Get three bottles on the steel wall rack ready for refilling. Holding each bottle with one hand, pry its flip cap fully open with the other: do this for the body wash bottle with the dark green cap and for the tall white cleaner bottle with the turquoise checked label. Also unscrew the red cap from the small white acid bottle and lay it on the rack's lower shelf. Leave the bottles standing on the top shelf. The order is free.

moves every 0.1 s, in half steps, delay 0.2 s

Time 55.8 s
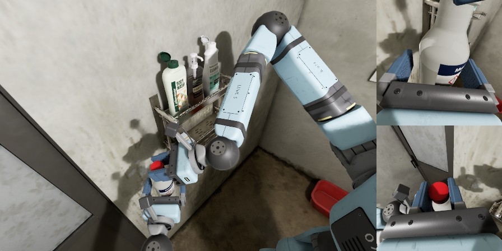C544 R468598311406534502502499600034e556544391 L472624317503500600600500497092e501622176

L500500500500500500460
R500498500499500502500 L503500499500500500490
L503500499500500500490
R500498500 L502500501502500501490
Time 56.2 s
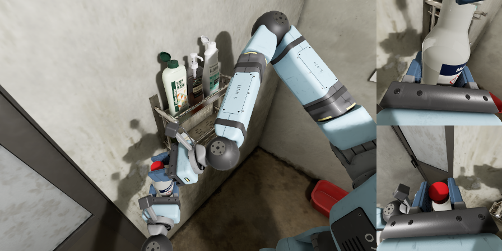C544 R468598311406534502502499600034e556544391 L471624317502500600600500498054e501622176

hold
hold
hold
hold
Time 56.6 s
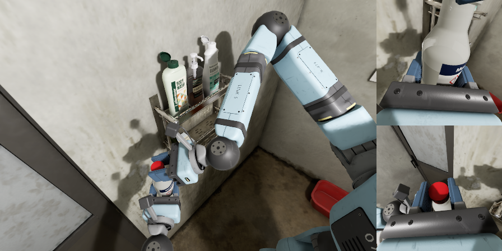C544 R468598311406534502502499600034e556544391 L471624317502500600600500498054e501622176

R500500500498500499516
hold
hold
R500500500499500502500 L500498500500500500500
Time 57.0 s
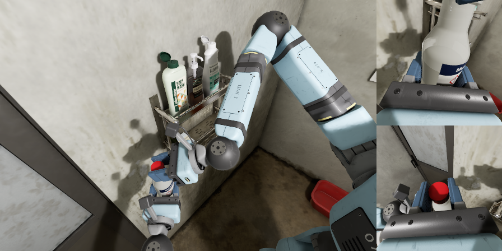C544 R468598311406535502502500600050e556544391 L472624317502500600600500498054e501622176

R500502500500502493500e498504503
R502504501498504477500e499506504
R503506502496508459500e494512506
R503506502494514441500e479526506
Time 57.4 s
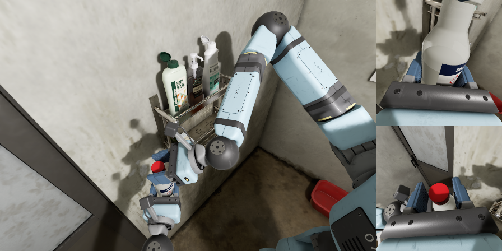C544 R468598311408539503503500600050e556545392 L472624317502500600600500498054e501622176

R506506502492520430500e471520493 L498498499
R509508501486528423500
R511506498480536425500e465492462
R515502496475548429500e461502465
